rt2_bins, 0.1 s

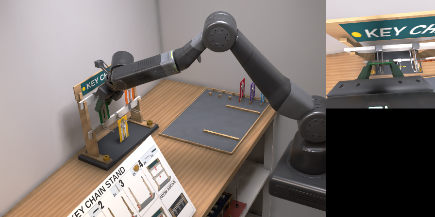R 794 182 233, 54 -2 -84, -5 -100 0, 51. Base. Camera -242 1352 1107, 47 -72 -51, -86 -51 -8

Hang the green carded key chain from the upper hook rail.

0 129 128 128 128 128 128 160 128 128 128
